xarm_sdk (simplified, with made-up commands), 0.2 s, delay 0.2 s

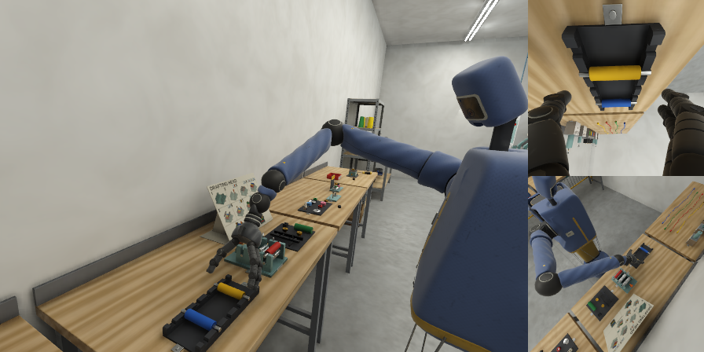R 660 330 948, -10 63 -77, -99 -8 6, 152, tips 0 -88 177, 15 87 178, -15 86 178. Base. Camera 124 909 1455, 58 -79 -21, -80 -60 5
arm.set_servo_cartesian([660.2, 329.6, 948.2, 175.2, 39.7, -88.4])
arm.set_gripper_position(848)
arm.move_thumb(0.0, -87.7, 177.0)
arm.move_index(15.2, 86.8, 178.3)
arm.move_middle(-15.2, 86.5, 178.1)
base.move(0.0, 0.0, 0.0)

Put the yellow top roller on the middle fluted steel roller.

arm.set_servo_cartesian([661.4, 329.0, 921.4, 175.1, 39.7, -88.4])
arm.set_gripper_position(845)
